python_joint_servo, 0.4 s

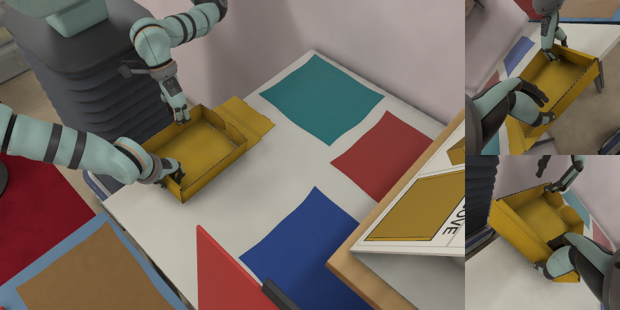R joints 71 43 -96 76 -76 43 110, 475 -127 20, -1 -13 -99, 4 99 -13, 4, tips 13 34 102, 18 50 104, 3 51 103. L joints 34 16 -55 112 53 -124 107, 367 2 77, -15 1 -99, -99 7 15, 20, tips 13 -23 104, 18 -55 105, 3 -55 105. Torso joints 313. Base. Camera 915 -334 780, -42 41 -81, 71 71 -1
right.servo_j([1.238, 0.747, -1.672, 1.331, -1.332, 0.752, 1.928])
right.gripper.move(0.004)
right.move_thumb(0.013, 0.034, 0.102)
right.move_index(0.018, 0.050, 0.104)
right.move_middle(0.003, 0.051, 0.103)
left.servo_j([0.600, 0.279, -0.960, 1.948, 0.924, -2.158, 1.860])
left.gripper.move(0.020)
left.move_thumb(0.013, -0.023, 0.104)
left.move_index(0.018, -0.055, 0.105)
left.move_middle(0.003, -0.055, 0.105)
torso.move(0.313)
base.move(0.000, 0.000, 0.000)

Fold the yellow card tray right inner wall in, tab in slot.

right.servo_j([1.237, 0.745, -1.674, 1.327, -1.334, 0.752, 1.928])
right.gripper.move(0.000)
right.move_thumb(0.017, 0.062, 0.086)
right.move_index(0.017, 0.029, 0.094)
right.move_middle(0.004, 0.040, 0.098)
left.servo_j([0.676, 0.352, -1.025, 1.976, 0.877, -1.931, 1.645])
left.move_middle(0.004, -0.055, 0.105)
